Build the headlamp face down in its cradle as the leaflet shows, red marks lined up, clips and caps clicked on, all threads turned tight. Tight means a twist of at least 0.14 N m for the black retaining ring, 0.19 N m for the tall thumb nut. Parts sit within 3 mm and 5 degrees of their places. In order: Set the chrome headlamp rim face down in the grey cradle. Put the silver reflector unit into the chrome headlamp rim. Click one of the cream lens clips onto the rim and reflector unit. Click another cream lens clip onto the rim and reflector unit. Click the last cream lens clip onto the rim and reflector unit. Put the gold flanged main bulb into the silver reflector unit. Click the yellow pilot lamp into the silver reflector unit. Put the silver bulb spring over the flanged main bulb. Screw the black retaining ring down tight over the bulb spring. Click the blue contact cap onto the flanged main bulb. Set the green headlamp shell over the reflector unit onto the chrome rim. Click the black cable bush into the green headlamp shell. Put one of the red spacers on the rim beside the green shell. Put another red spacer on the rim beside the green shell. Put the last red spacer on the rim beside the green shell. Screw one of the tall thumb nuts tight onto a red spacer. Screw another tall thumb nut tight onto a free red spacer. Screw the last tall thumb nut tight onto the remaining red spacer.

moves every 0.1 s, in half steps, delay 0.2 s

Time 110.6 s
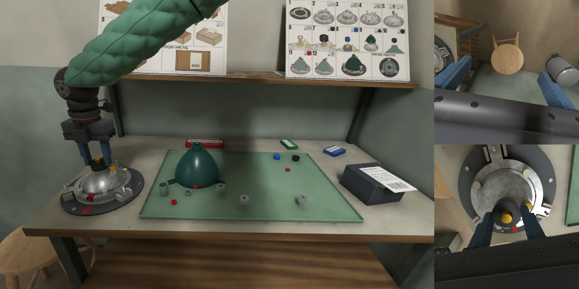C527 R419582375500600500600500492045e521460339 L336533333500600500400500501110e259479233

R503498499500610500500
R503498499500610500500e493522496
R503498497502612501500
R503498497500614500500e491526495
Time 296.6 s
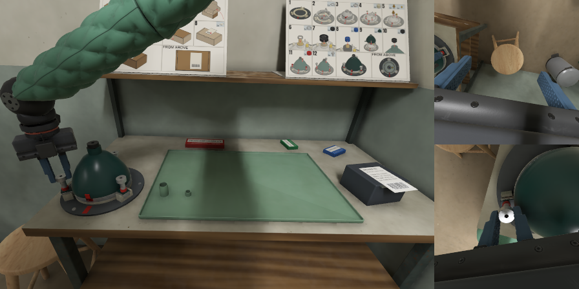C527 R399587363501600500588499548023e507469338 L336533333500600500400500501110e259480233

R501498496502614501500
R501498498502612501500e495530490
R503498499500612500500
R503498497500612500500e495532490
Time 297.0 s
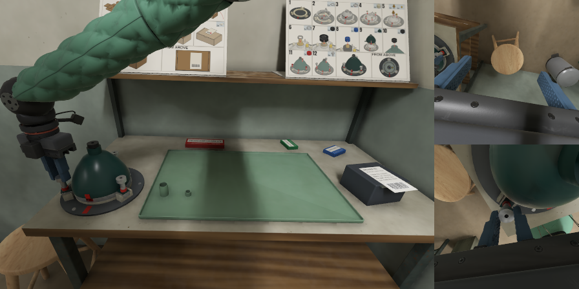C527 R399587363501600500595500469023e509473337 L336533333500600500400500501110e259479233

R503498497500614500500
R503498499500612500500e495532490
R503498499500612500500
R503498497502610501500e495534488
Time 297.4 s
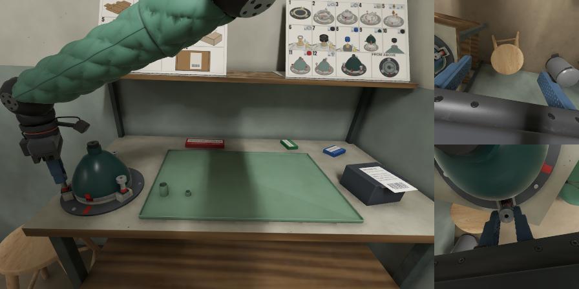C527 R399587363501600500542500409023e511478335 L336533333500600500400500501110e259480233

R503498497502610501500
R501498496502614501500e494536486
R501498496500614500500
R501498496499612502500e495536484
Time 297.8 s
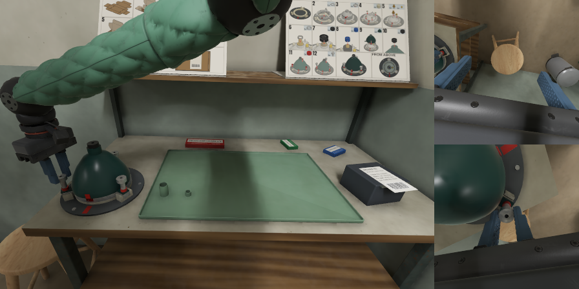C527 R399587363501600500464500407023e513484333 L336533333500600500400500501110e259480233

R501498496501612503500
R501498496502614501500
R501498496500612500500e491540482
R501498496500614500500
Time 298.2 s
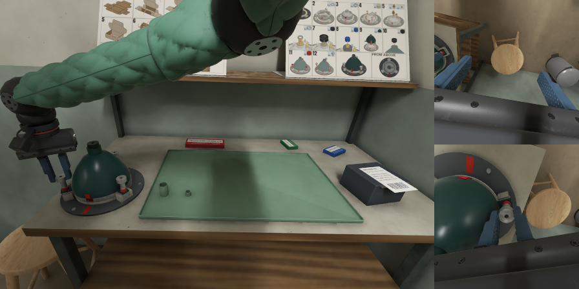C527 R399587363500600500407501462023e514491330 L336533333500600500400500501110e259479233

R501498496500612500500e490540480
R501498496499612502500
R501498496499614502500e489542475
R503498497502608501500
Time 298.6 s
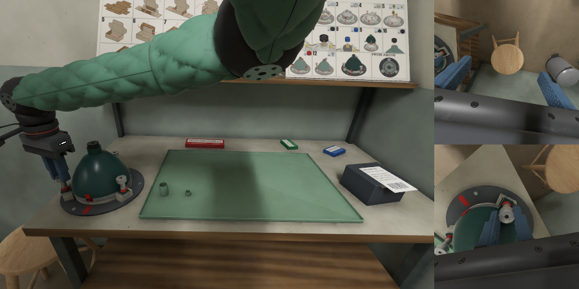C527 R399587363501600500409501542023e516498326 L336533333500600500400500501110e259480233

R503498499501572498500
R503498497500528500500
hold
hold
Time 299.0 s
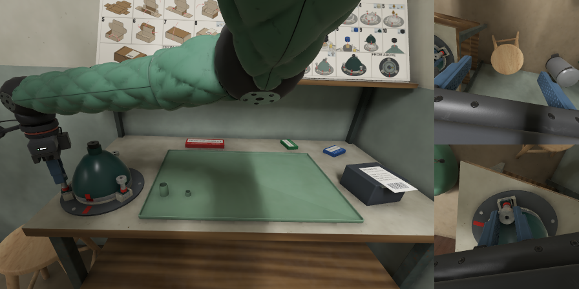C527 R399587363501600500449501586023e516506321 L336533333500600500400500501110e259479233

R504498499500544500500e485516493
R504498499500580500500
R503498497500564500500
R501498496501528498500
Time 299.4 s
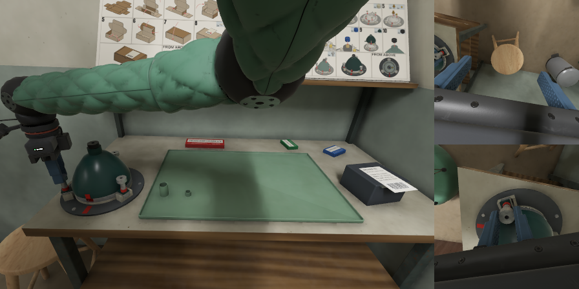C527 R399587363500600500466500594024e516507321 L336533333500600500400500501110e259480233

R501498496501506498500
hold
R501498496500500500510
R501498496499500502507
